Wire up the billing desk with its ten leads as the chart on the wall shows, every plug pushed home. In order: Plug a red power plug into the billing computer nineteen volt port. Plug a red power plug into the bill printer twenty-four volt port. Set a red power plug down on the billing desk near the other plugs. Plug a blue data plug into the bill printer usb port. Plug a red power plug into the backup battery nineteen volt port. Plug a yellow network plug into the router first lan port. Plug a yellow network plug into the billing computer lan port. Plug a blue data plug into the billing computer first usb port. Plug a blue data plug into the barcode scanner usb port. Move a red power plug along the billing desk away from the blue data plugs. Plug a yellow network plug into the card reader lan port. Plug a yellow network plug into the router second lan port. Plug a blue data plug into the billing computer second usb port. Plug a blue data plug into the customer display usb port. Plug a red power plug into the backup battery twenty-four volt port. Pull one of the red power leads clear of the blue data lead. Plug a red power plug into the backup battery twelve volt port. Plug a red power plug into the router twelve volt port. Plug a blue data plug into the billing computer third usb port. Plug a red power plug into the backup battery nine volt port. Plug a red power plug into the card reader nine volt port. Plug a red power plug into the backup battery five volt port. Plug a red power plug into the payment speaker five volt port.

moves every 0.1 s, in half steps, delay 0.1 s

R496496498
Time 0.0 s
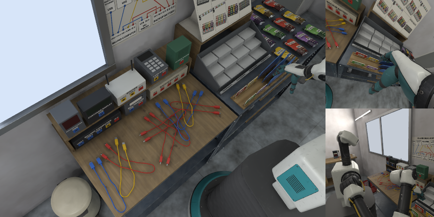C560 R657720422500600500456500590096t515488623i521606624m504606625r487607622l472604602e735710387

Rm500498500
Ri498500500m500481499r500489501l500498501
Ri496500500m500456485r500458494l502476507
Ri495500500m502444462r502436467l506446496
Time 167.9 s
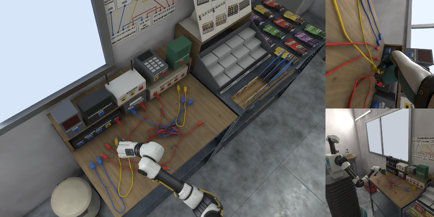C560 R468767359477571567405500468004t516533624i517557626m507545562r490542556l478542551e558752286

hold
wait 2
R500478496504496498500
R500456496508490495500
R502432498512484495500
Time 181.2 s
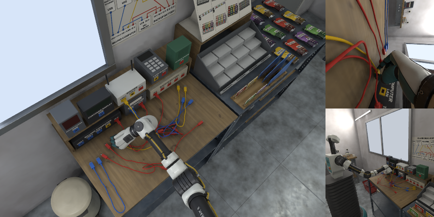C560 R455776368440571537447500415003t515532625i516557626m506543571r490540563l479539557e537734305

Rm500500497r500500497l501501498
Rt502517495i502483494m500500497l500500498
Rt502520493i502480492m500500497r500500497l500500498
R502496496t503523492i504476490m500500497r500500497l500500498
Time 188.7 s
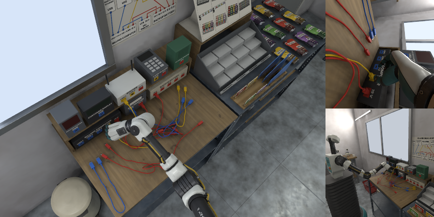C560 R452761374452571552424496435016t515525624i515569625m507543574r490541565l478539559e539736303

R470474396502504498500
R454482400502504498500
R442494403502506498500
R439500412
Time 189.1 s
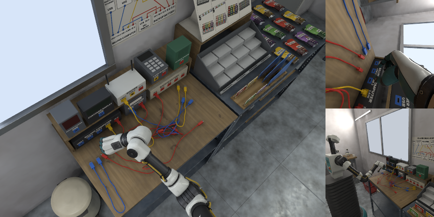C560 R446756352455571555422498438016t515525624i515569625m507544574r490540566l478539559e537748289

R440508424502504498500
R445516435502506498500
R457526452
R471534469502504500500
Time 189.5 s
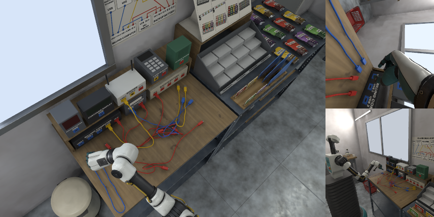C560 R436758339458571557419499441016t515525624i515569625m507544574r490540566l478539559e526752277

R486532483
R495526492
R500516498
R500508498
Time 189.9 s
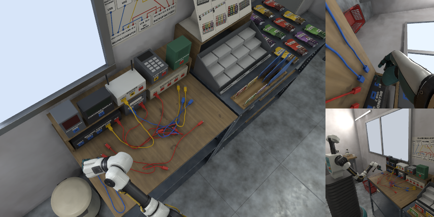C560 R432765335459570558418500442016t515525624i515569625m507544574r490540566l478539559e523754271

R500500496
R500498496
hold
hold
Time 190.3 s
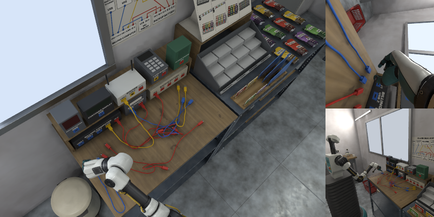C560 R432766335459570558418500442016t515525624i515569625m507544574r490540566l478539559e523754270

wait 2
R500506498
R500516498500498498500t500505499i500495499m500500499
R500526498t500500501i499500500m499500500
R500526498t500505499i500496499
R502524498t500498500i500501500m500500501
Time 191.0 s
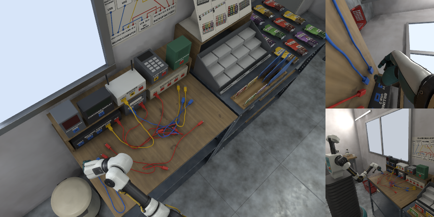C560 R431771335459571557419501441014t515527624i515567625m506544574r490540566l478539559e524754270

R502522498t500499500
R500516498i500502501
R500510496
R500504496
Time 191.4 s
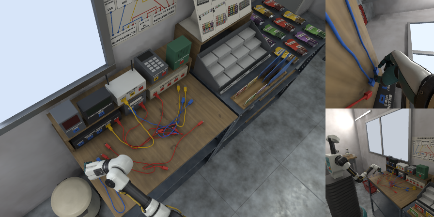C560 R432775335459571557419501441014t515526624i515568625m506544574r490540566l478539559e525755270

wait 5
R500498500
hold
hold
Ri499499500
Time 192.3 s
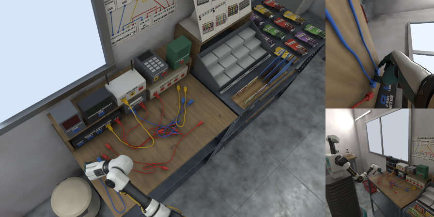C560 R431776335459571557419500441015t515526624i515568626m506544574r490540566l478539559e525755270

hold
Rt500505500i500494500
hold
Rt500505500i501493500
Rt500504500i501493500
Rt500504500i501493500
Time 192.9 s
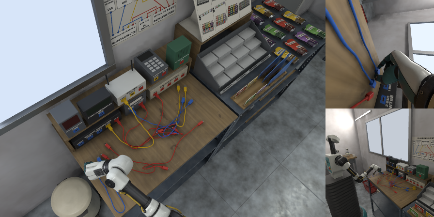C560 R431776335459571557419500441008t515531624i515564626m506544574r490540566l478539559e525755270

Rt500504500i501492499
Rt500505498i501491497
Rt501515495i503482493m500500497r500501498l501500498
Rt503525490i505474488r500500497
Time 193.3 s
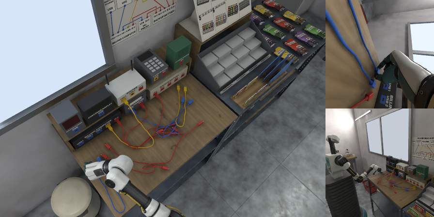C560 R431776335459571557419500441005t515532625i515560627m506544574r490540566l478539559e525755270

Rt503527489i505473488m500500497l501500497
Rm500500497r500500497
Rm500500497r500500497l500500498
Rt504526489m500500497l500500498
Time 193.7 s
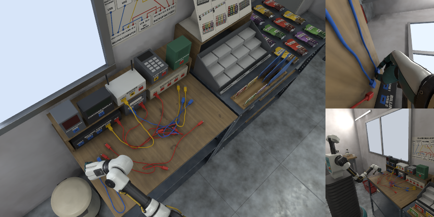C560 R431776335459571557419500441003t515533624i516559626m507544570r490540562l479539556e525755270

Rm500500497r500500497l500500498
hold
Rm500500497r500501497l500501498
R500490498
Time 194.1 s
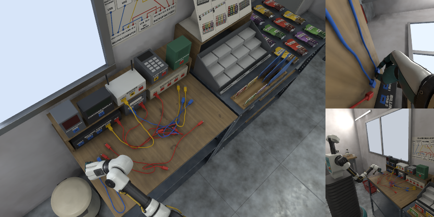C560 R431776336459571557419500441003t515534624i516559626m507544567r490540559l479540554e525755270

R500474498i505472487m500500497l500501498
R499458508500498500500t503522491i504475489m500500497r500501498
R497450526500494500500t502514496i502483494l500501498
R488460545500490500500t502511497i502487496m500501498
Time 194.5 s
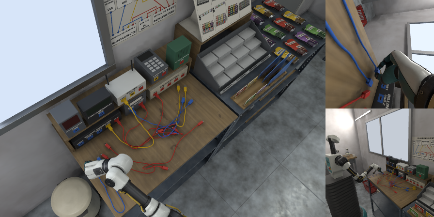C560 R431771337458571557420500441003t515534624i516559626m507544564r490541557l478541552e523753273

R478482560500490502500r499502499
R470500559500492502500t502513496
R469506549500496500500t502515496i502486495
R473506533500498500500t502517494i502483493
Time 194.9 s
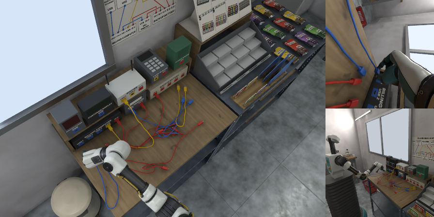C560 R427768347455571554423500436005t515532624i516559626m507545562r490543556l478542550e520746282

R482504520t503520493i503480492
R489500511t503518494i503483493
R495498509t502513496i502487496
R496498504
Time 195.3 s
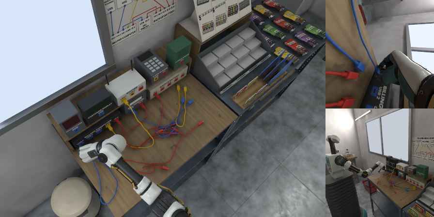C560 R422770353454571554424500435004t516533624i516559626m507545562r490543556l478542550e515741286

hold
hold
hold
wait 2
R496496502498494500500
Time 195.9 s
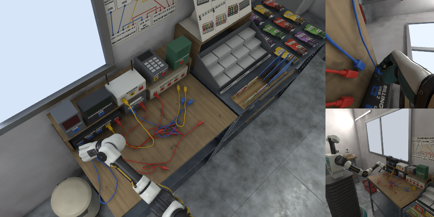C560 R422770354454571554424500435005t516533624i515560626m507545562r490543556l478542550e514740287

R493494507498492500500
R493492509498494500500
R492494505
R494494505
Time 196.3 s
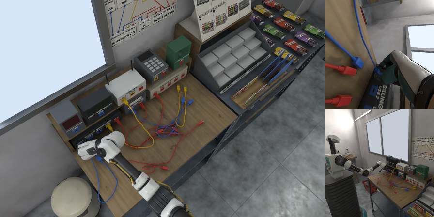C560 R421770355452572551426499433005t516533624i515560626m507545562r490543556l478542550e512736290

R494494505
R496498502
R498496500
Rt500514496i502485495
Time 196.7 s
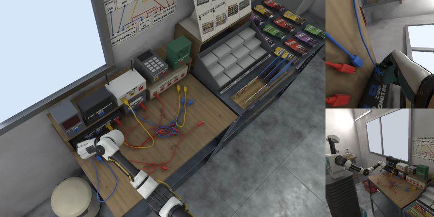C560 R420770356452572551426499433005t516533624i515560626m507545562r490543556l478542550e511735290

Rt500517494i503482493
Rt501519493i504480492
Rt501522492i504477491
Rt502524490i504475489
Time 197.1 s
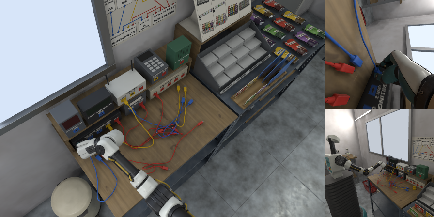C560 R419770356452572551426499433004t516533624i517559626m507545562r490543556l478542550e511735290

Rt501517494i500482493
Rt502519494i499480492
Rt503521492i501478490
Rt504524490i504476489
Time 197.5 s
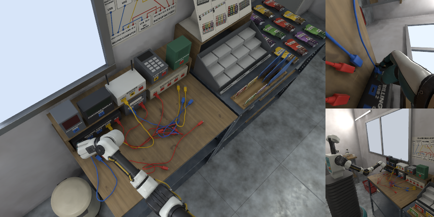C560 R419770356452572551426499433004t515533624i516559626m507545562r490543556l478542550e511735290

Rt503522492i502478491
Rt503519493i498481492
R498496500498498504500t505528488i501472486m500500501
R499498506493498509500t506533485i503467482
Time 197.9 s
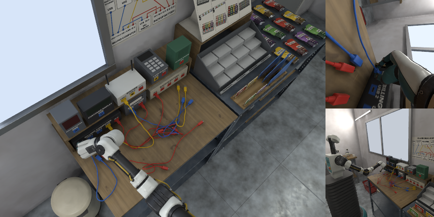C560 R420770357452572551426499433004t515533624i519559626m507545562r490543556l478542550e511735290

R499496514491500511500t506535483i506466481
R498496516t505535483
R498496518
R498496520
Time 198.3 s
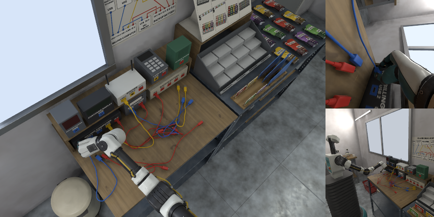C560 R419770357448572547427491432003t517534624i516559626m507545563r490543556l478542550e511732293

R498496522
R498498522t503532484i507464480
hold
R498498516
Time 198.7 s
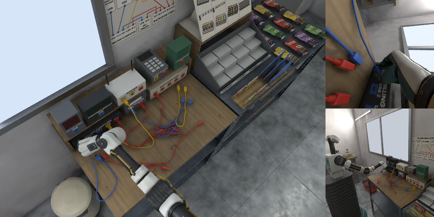C560 R419770358448572546428491432002t518537623i516562626m507545563r490543556l478542550e510731294

R495496511
R494496503
R497496494
R501496492
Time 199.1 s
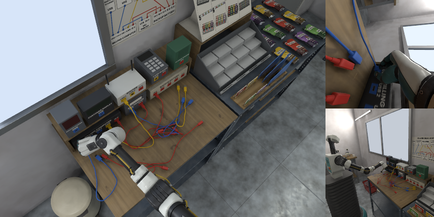C560 R419770359448572547427491432002t518537623i516562626m507545563r490543556l478542550e510731294

R501496492
hold
Rt501524489i506468485m500500499
Rt500517494i504476490r500501499l500501500
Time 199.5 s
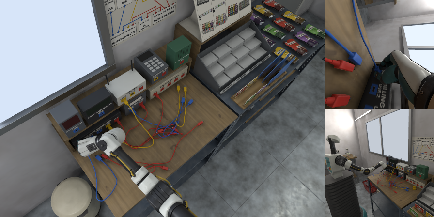C560 R419770358448571548427492433002t518536623i515561626m507545563r490543556l478542550e511733293

Rt500515495i504478492
Rt500514495i503480493
Rt501516495i503481494
R502496496t501520493i503479492r500500501l501499500
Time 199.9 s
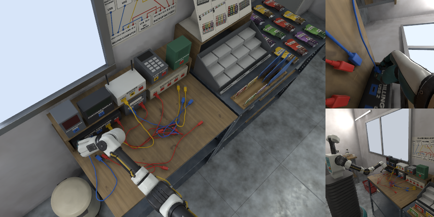C560 R419770358448571548427492433004t517534624i516560626m507545562r490544555l478543550e511733293

Rt501517494i503482493
hold
Rt502521492i504479491
Rt503524490i505475489
Rt503527488i505472487
R502496498500498498500t504532485i507467484m500500501
R500496502502496496500t504534482i507465481
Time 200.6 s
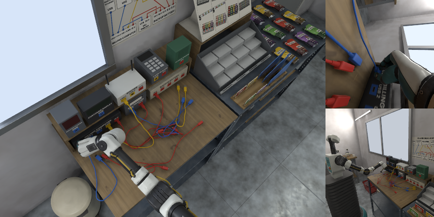C560 R419770358448571547427492432003t517535623i516560626m507545562r490544556l478542550e511733293

R499496506501496494500t504534483
R497498510t503527488i506470486r500500499
R497498514
R498498518t502530486i506467484
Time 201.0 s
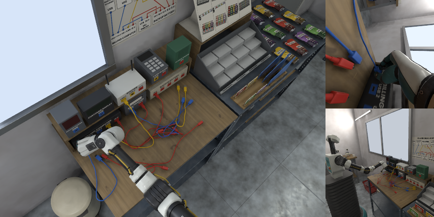C560 R418770359449573546428494431002t518536623i515561626m507545563r490544556l478542550e509729294

R498498522t502533484i507464481
R502498522
R502500520t501531485i507462480
R500502518i507461479
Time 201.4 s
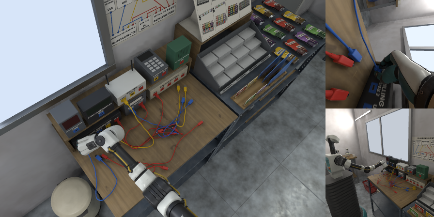C560 R419770359449573545429494430001t519538623i516563627m507545563r490544555l478542550e508727296

R495502515
R493500513
R493498513
R495496515
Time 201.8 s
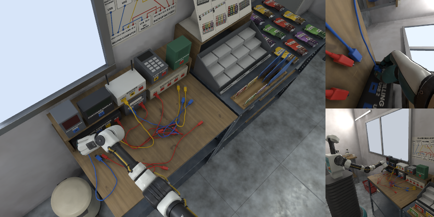C560 R418770360449573545429494430001t519538623i516563626m507545563r490544555l478542550e508727296

hold
R498498516
R497500510
R496498498
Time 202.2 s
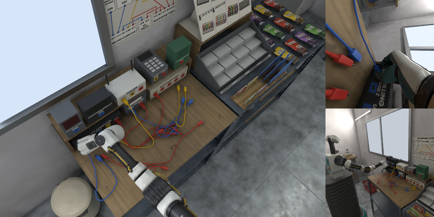C560 R418770359449573545429494430001t519538623i516563626m507545563r490544555l478542550e508727296

R497498492
R501498488
R501496490
R501496490
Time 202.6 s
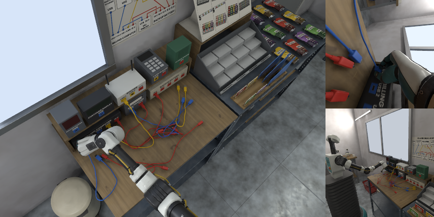C560 R419770359450573547428495431002t517537623i515562626m507545563r490544555l478542550e510731294

hold
hold
Rt503531484i507463480l500500501
R502494496
hold
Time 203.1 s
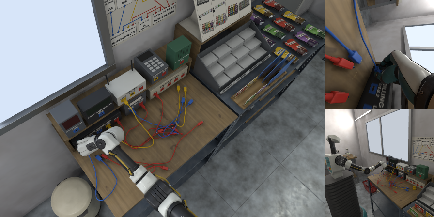C560 R418770359450572547428495431002t517536623i516561626m507545563r490544555l478542551e510731293

Rt503532483i507463481
hold
Rt503528487i506468485
Rt501512496i502485496
Rt500499500i500501500
Rt500497500i500503500
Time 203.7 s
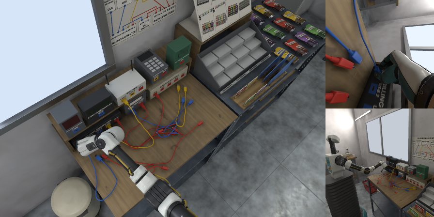C560 R419770359450573547428495431003t517536624i515562627m507545563r490544555l478542551e510731294

Rt500496500i500504499
Rt499491500i500508499m500498503r500498504l500499503
Rt499491500i500506499m500498505r500499503
Rt499494501i500503500m499499508r500498507l501498506
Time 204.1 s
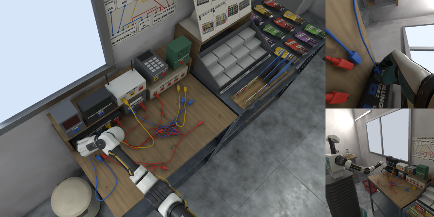C560 R419769358450573547428494431012t517529624i515568626m507544565r490542557l478541552e510731293

Rt499498501r500499503l501500504
R507484489i500499500m500501506
R514470479m500500502r500500502l500500502
R527458465m500500502
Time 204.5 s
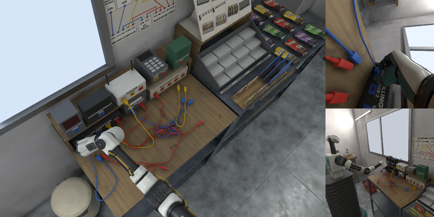C560 R419769358450573547428494431017t516525625i515570626m506543572r490541562l478540557e510732293

R536450456500498500500m500500501
R549452449502496500500r500500502l501500501
R559458446502494500500m500500501
R564478454504490498500r500500502
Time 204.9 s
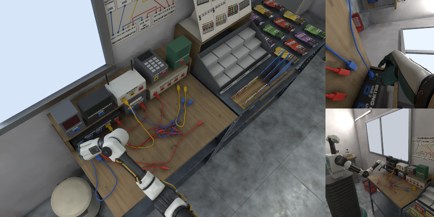C560 R428759349449572547429495430017t515525625i515569626m506543573r490541564l479540559e522743289

R561498466506486497500r500499501l500499501
R545522484506484497500r500499501
R526536497506486497500
R508534503
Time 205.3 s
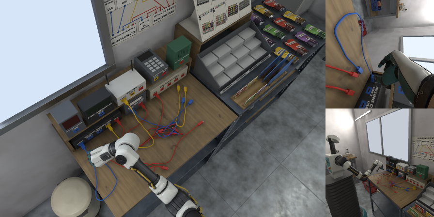C560 R438760343446571545436499423016t515525625i515569626m506543574r490540566l479539560e532747289

R502526500500496500500
R500514498
R502508498
hold
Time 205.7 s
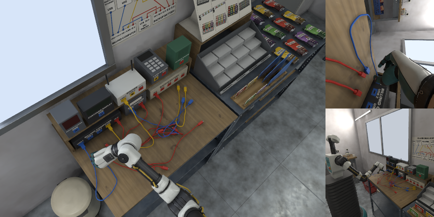C560 R439766344445571543438499422016t515525625i515569626m506543574r490540566l479539560e533748289

hold
R500496498
hold
R500496498
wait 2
R497502494502500500500t500503499i500498499
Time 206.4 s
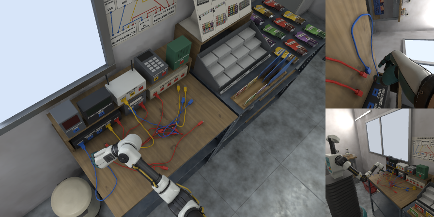C560 R439766344445571543438499422016t515525625i515569626m506543574r490540566l479539560e533748289

R495508490t500508498i500493498m500500499r500500499l500500499
R495516488t500504499i500497499m500501500r499500500
R497520492t500508499i501493499m500500498r500500499l500501498
R500520496t501512497i502488497m500500497r500500497l501500497
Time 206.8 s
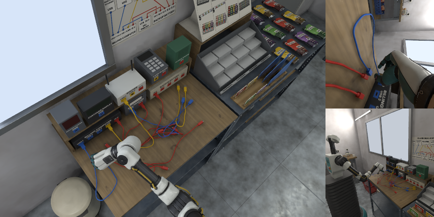C560 R438770343445571544438500422008t516531623i516565624m506544573r490540565l478539559e532749287

R500516498t501514496i502486496l501501497
R500512498t499492502i498506502m500500502r500500502l500500502
R502508498t499487503m500500502r500500502l500500502
R502504498i498512503m500500502r500500502
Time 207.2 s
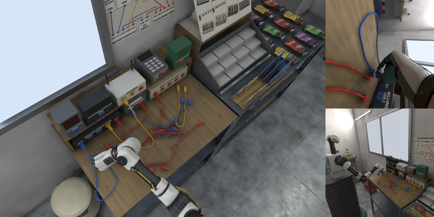C560 R438773343444571544438500422005t515533623i515562625m507543573r490540565l478539559e532749286

R504504500t500493501m500500501r500500501l500500501
R504502502
R506504503
R504504504t502498500
